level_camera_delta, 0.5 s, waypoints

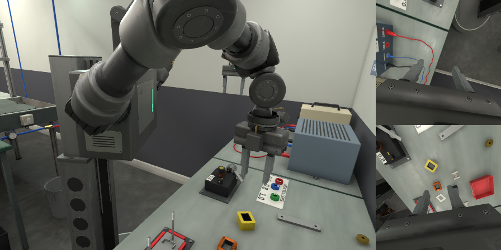R 176 265 461, 1 100 0, 77 0 -64, 44. L 222 144 1021, 0 100 0, -91 0 42, 70. Base. Camera 466, 1 30 95, 100 -4 0

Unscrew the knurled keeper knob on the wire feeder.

R475517480500481500500 L484532445499618500500 B500500500
